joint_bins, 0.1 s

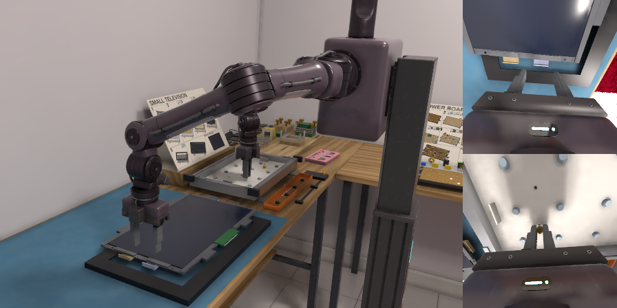R joints 80 34 -107 92 -68 -9 147, 463 -148 29, 0 0 -100, 0 -100 0, 12. L joints 94 78 -122 82 -62 5 5, 411 531 57, 0 0 -100, -100 0 0, 56. Torso joints 806. Base. Camera -223 1308 604, 44 -85 -29, -88 -47 3

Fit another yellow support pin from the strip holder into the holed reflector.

127 127 128 126 129 128 127 1 128 128 128 128 128 128 128 130 128 128 128 128
